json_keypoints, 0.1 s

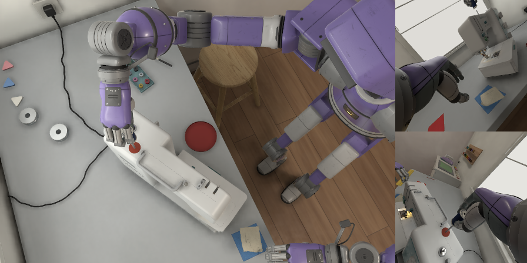R 587 -275 393, 13 17 -98, 62 76 21, 20, tips 15 29 124, 21 64 125, 3 65 125, -12 58 122. L 444 169 129, 40 -29 -87, -70 51 -50, 40, tips 15 -19 125, 21 -74 125, 4 -74 125, -13 -75 121. Camera 619 39 1144, -20 -27 -94, -79 61 -1
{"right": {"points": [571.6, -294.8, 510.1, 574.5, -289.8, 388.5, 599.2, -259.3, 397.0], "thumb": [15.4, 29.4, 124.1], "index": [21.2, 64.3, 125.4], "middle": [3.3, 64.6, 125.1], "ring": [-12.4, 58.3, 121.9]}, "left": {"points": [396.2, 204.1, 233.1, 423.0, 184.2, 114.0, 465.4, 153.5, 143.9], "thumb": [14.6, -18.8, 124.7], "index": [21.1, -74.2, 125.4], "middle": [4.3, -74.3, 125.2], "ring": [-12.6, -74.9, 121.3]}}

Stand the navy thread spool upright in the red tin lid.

{"right": {"points": [529.3, -294.8, 523.1, 536.0, -283.7, 403.1, 550.1, -263.5, 408.4], "thumb": [17.2, 49.9, 117.3], "index": [20.4, 51.5, 121.5], "middle": [3.8, 57.1, 122.3], "ring": [-12.5, 58.2, 121.9]}, "left": {"points": [395.9, 204.0, 233.2, 422.7, 184.1, 114.0, 465.1, 153.4, 143.9], "thumb": [15.3, -18.9, 124.7], "index": [20.7, -75.0, 125.8], "middle": [4.3, -74.3, 125.1]}}
